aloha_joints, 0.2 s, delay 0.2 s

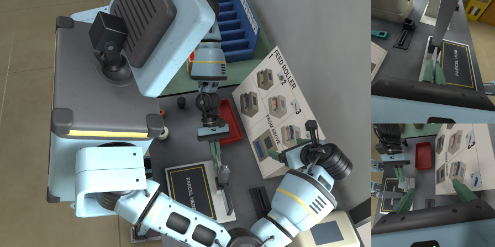R joints 94 39 -59 81 -72 88 -62, 551 -163 1019, -13 62 -77, 98 21 1, 94. L joints 119 13 -134 113 -44 -12 -52, 358 -92 868, -1 -82 -57, -100 1 0, 4. Torso joints 443. Base. Camera 173 -537 1875, 9 52 -85, 98 -18 -1
[2.074, 0.223, -2.343, 1.979, -0.766, -0.207, -0.899, 0.04, 1.637, 0.682, -1.034, 1.409, -1.261, 1.531, -1.091, 0.85, 0.443, 0.000, 0.000, 0.000]

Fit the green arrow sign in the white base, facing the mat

[2.071, 0.222, -2.345, 1.978, -0.766, -0.210, -0.902, 0.00, 1.637, 0.683, -1.033, 1.411, -1.261, 1.530, -1.090, 0.85, 0.443, 0.000, 0.000, 0.000]
